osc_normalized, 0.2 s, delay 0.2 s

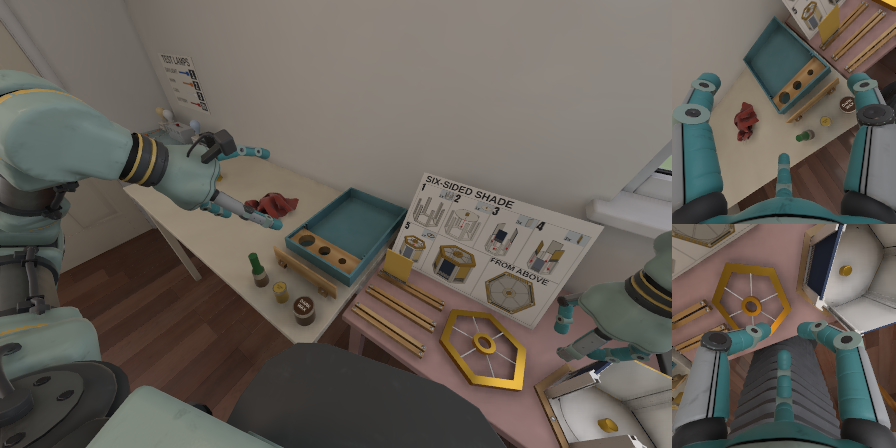R 378 -318 196, 1 -2 -100, -96 -29 -1, 36, tips 0 -26 146, 23 13 147, -22 13 147. L 381 278 374, 66 -31 -68, -54 -83 -15, 142, tips 0 82 147, 71 -41 147, -71 -41 147. Base. Camera 104 26 608, 71 23 -66, 31 -95 0

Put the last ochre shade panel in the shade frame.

[0.161, 0.303, 0.001, 0.006, -0.008, -0.163, 0.50, 0.000, 0.000, 0.000, 0.000, 0.000, 0.000, 0.000, 0.000, 0.000, 0.001, 0.003, -0.001, 0.000, 0.000, 0.000, -1.00, 0.000, 0.000, 0.000, 0.000, 0.000, 0.000, 0.000, 0.000, 0.000, 0.000, 0.000, 0.000]
